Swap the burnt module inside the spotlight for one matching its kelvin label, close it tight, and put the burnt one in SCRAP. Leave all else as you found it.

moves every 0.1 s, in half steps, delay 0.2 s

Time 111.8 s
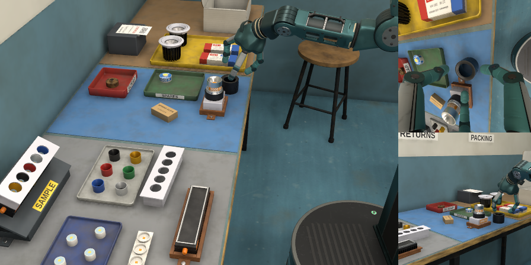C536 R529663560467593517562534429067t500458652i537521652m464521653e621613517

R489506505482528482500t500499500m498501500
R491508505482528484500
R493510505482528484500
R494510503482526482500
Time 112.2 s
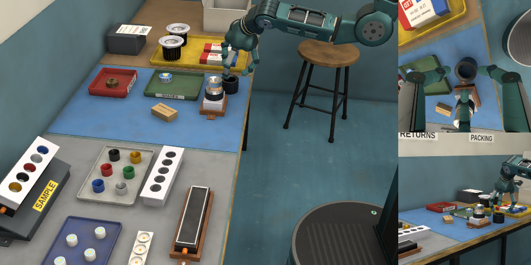C536 R527664561481598510549518414062t500460652i534520652m466519652e609611521

R494508503482526482500
R494510501484528484500
R496510502485526486500
R500510502487520487500
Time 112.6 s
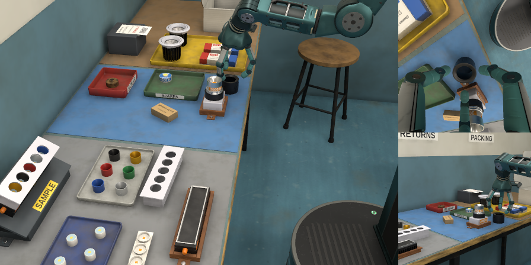C536 R526667561494600499532501405064t500460652i535520652m465520652e597606525

R500520502491512493500
R500532500496504498500
R500536500
R500530500t500502500i498499500m502499500
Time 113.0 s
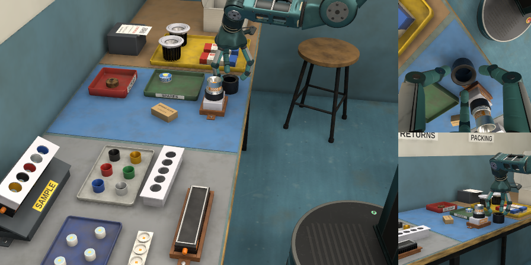C536 R525670561502599490517490402064t500460652i535520652m465520652e589602528

R500520500t500508500i493496500m507496500
Rt500511500i490494500m510494500
R500502500t500502500i497498500m503498500
Rt500505498i492495497m509495497
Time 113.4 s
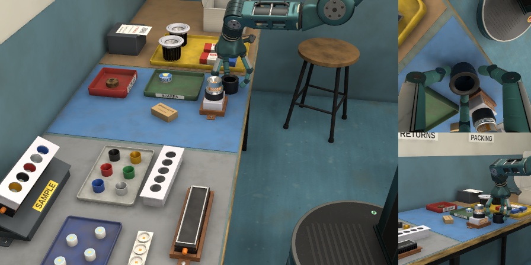C536 R526676561502599489517489402059t500462652i533519652m467519652e588601529

Rt500512495i484491493m517490492
Rt500516494i480489491m521488491
R498496500i481489492
R498476500502498502500
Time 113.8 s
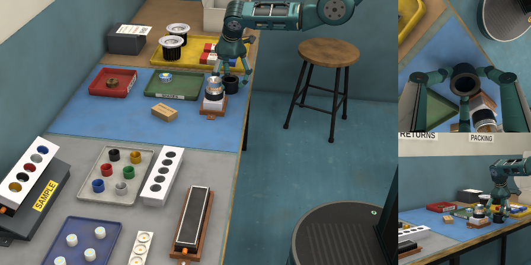C536 R526676561502599490517489402051t500466652i529517652m471517652e588601529

R498452496503494506500
R497432488505486513500
R494422479508480519500
R491428471510476521500
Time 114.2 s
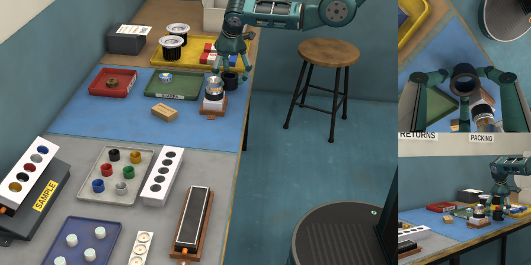C536 R525671561500600491519491402050t500467652i528516651m471517652e590602528

R487440467512474519500
R480450460510470517500
R476458455507466511500
R475466451504466502500
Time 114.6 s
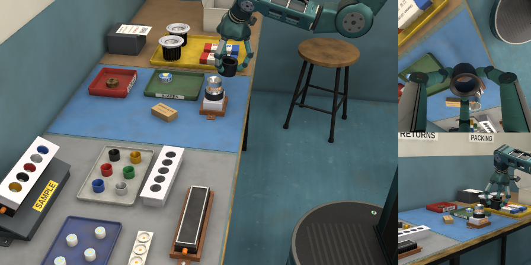C536 R523657556487599497535502406050t500467652i528516651m471517652e599607523

R473474449503466494500
R473482451499468486500
R476490457498470480500
R478496464496472478500
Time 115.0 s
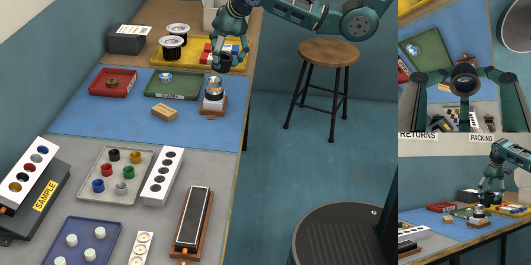C536 R518650547484599498554507416050t500467652i528516651m471517652e600608520

R481502468496476476500
R486506476496482481500
R491506485497488488500
R497504494499494494500
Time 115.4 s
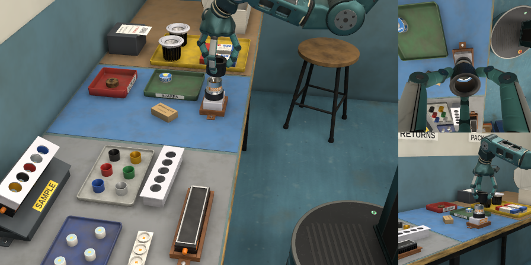C536 R514648539499600494571497430050t500467652i528516651m471517652e589603520

hold
hold
R500498500
hold
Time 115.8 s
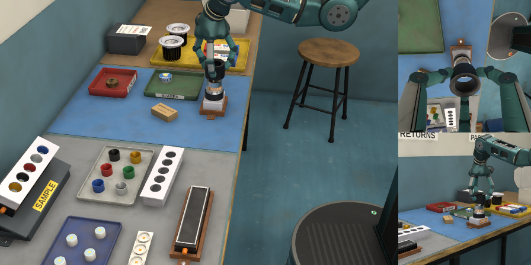C536 R512649536508599493576490436050t500467652i528516651m471517652e586601520

Rm519488492
Rm519487492
Rm519487492
Rm519487491
Rm519487491
Ri482489493m519487492
R500502500m519487492
R500512500m519487492
R502524502m519487492
R502528502m519487492
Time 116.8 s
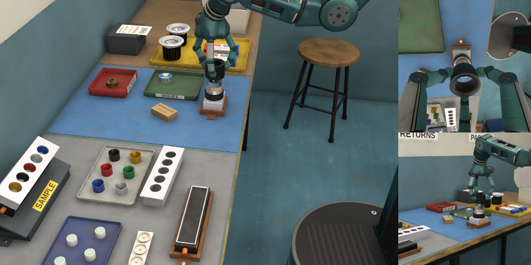C536 R512649536508599493576490435050t500467652i528516651m471517652e586601520

R502528502m519487492
R500528500m519487492
R500528500m519487492
R500526500m519487492
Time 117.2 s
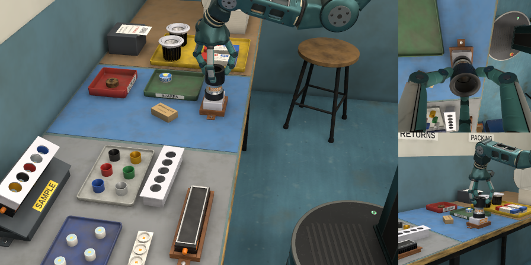C536 R513654536508599493576490436050t500467652i528516651m471517652e587601520

R500522500m519487492
R500514500m519487492
Rm519487491
Rm519487491
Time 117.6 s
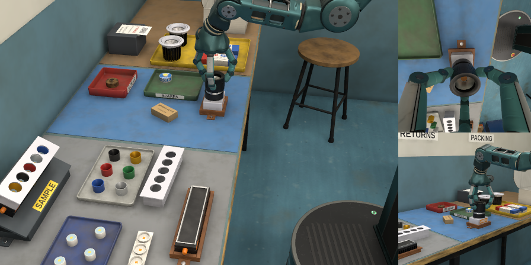C536 R512660536508599493576490435050t500467652i528516651m471517652e587601520

Rm519487491
Rm519487491
R500502500500506500500m519487491
R500502498500514500500m519487491
R500502498500536500500m519487491
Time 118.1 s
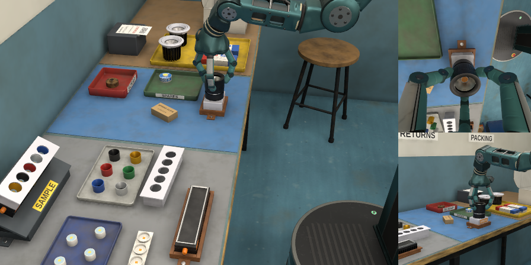C536 R512661536508599493576490435050t500467651i528516651m471517652e587602520

R500502500498560500500m518487491
R500502500498582500500m518487492
R500502498500598498500m519486492
R500500498500606498500m519486492
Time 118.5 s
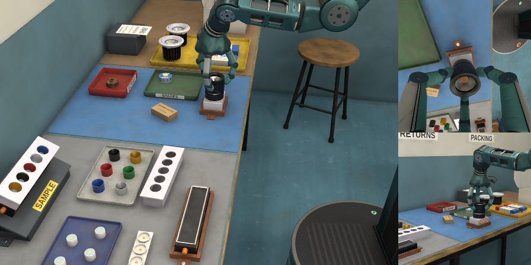C536 R513661536506600492563490423050t500467651i528516651m471517651e585600519

R500500498500608500500m518486492
R500502498500608500500m518486492
R500500498500608500500m518486492
R500500500498606500500i482489493m518486492
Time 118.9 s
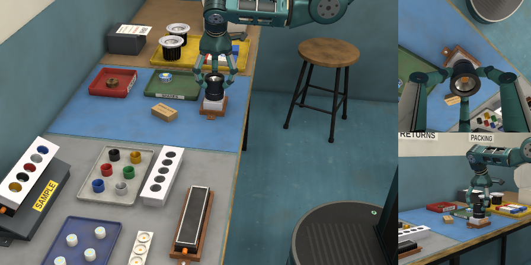C536 R513661536498599490488490401050t500467651i528516651m471517651e577595519

R500500500498606500500i482489493m519486492
R500500500500608500500m519486492
R500500500500608500500m518486492
R500500500500606500500m519486491
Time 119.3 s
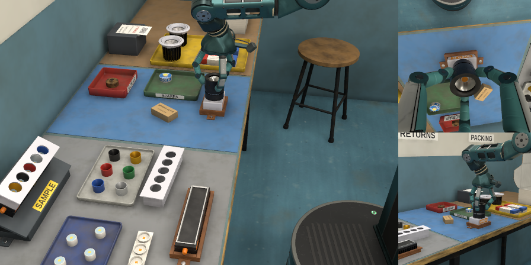C536 R513661536491599493423489437050t500467651i528516651m471517652e568586521

R500500500500606500500m519486491
R498500500500608500500m519486491
R498500500498608502500m519486491
R498500500500608502500m518486492
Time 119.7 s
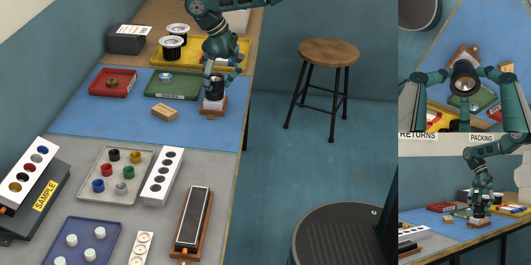C536 R513661535490599502401490509050t500467651i528516651m471517652e562579526

R500500500500608500500m518486491
R500500500500606500500i482489492m518486491
R500500500500606502500i482489492m518486491
R500500500500606502500m518486492
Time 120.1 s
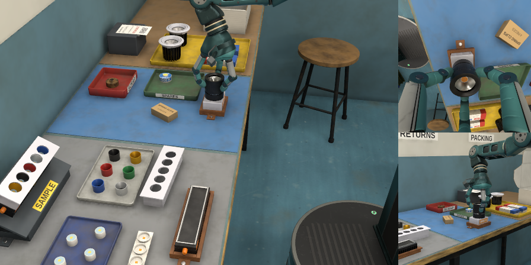C536 R513661535493599508429489569050t500467651i528516651m471517652e567583529

R500500500500608500500m518486492
R500500500500608500500m518486492
R500500500500604500500m518486492
R500500500500592500500m518486492
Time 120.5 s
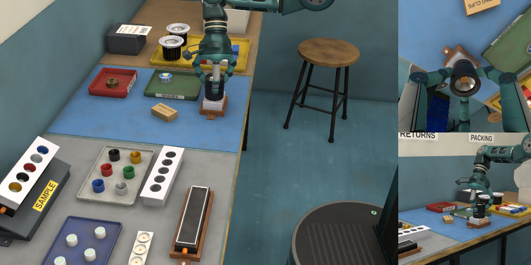C536 R512661536501599511506489599050t500467651i528516651m471517651e576592529

R500500500500574500500t500511497i486491495m514489494
R502500500500548500500t500504499i495497499m505496499
R502500500502524500500t500499500i501500500m499500500
R502500498502504500500t500499500
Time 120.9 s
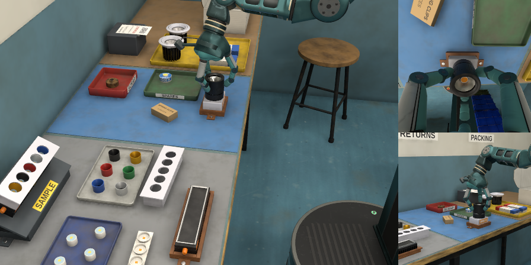C536 R512661536507599508562490578050t500467651i528516651m471517651e583598527

R500500498500488500500t500499500i501501500m499501500
R502500500500466500500t500498500i501501500m498501500
R502500500500442500500t500497500i502501500m497501500
R500500500500414500500
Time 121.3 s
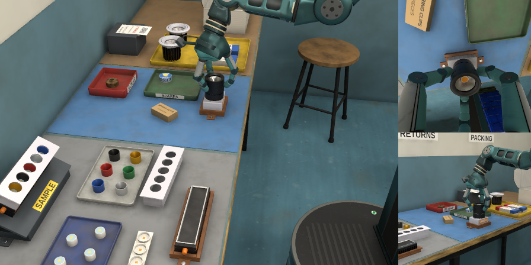C536 R512661535507599507571490569054t500465652i531518652m469518652e584599526

R500500500500396500500t500499500
R500498500500388500500i501501500
R500500500500386500500t500499500i502501500m499501500
R500500500500386500500t500498500
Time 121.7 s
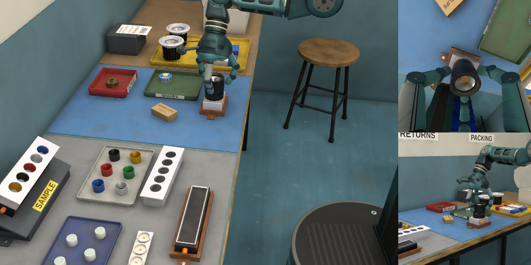C536 R513661536503599510533490594059t500462652i533519652m467519652e579595529

R502498500500388498500
R502498500500386498500t500499501
R500498500500386500500m499501501
R500500500500386500500
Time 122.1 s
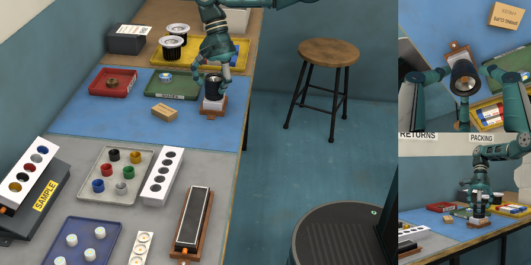C536 R513661536494599509445489583062t500460652i534520652m466520652e568585530

R500500500500386500500
R500500498500386500500
R500498500500388500500
R500500500500388500500
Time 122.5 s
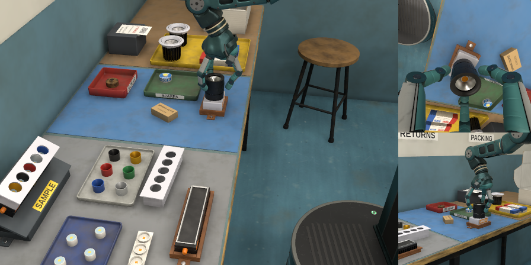C536 R513661536490599503404489526064t500460653i534520652m465520653e562579527

R500500500502386500500
R500500500502386500500
R500500500502390500500
R500500500500404500500
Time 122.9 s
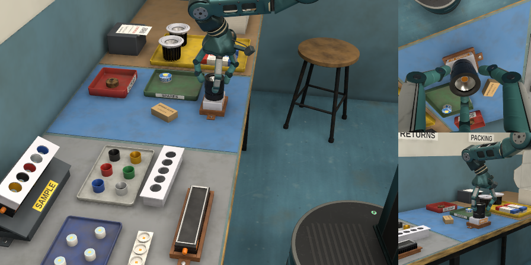C536 R512661536491599494415489448064t500460653i534520652m465520653e567585522

R500500500500424500500t500503500i498499501m503498500
R500500500502452500500t500509500i493496501m508495500
R500500500502474500500t500506499i496498500m505497499
R500500500500490500500t500506498i493496498m508496498
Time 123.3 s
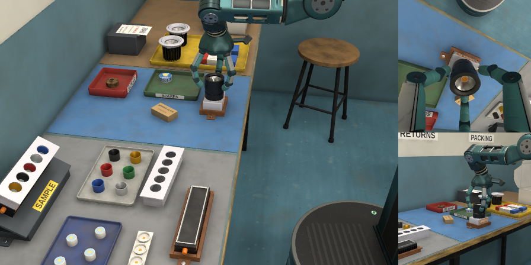C536 R512661536497599489473489404064t500460653i534520652m465520653e575593519

Rt500511496i487492495m514492495
Rt500517494i479488491m522487491
Rt500517494i479488491
hold
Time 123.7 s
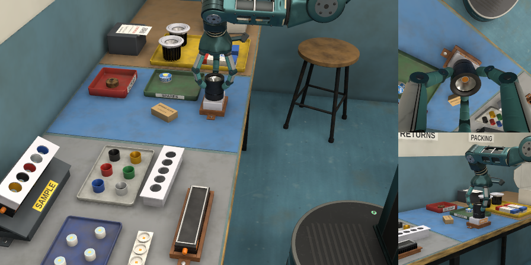C536 R512661536499599490490490401051t500466652i530517652m470517652e577595519

Rm521488491
hold
hold
R502498498
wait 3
R500498500500506500500t500524490i470483484m530482483
R500498500500514500500t500528487i466480480m535480479
R500498500500536500500
